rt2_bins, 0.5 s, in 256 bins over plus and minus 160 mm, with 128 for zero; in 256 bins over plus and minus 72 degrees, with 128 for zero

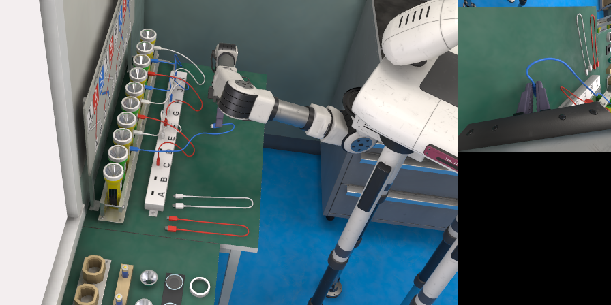R 654 34 825, -31 50 -81, -31 75 58, 8. Base. Camera 24 1297 2285, 28 -60 -75, -84 -53 12

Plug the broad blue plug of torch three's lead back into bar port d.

0 142 139 110 139 127 136 254 128 128 128
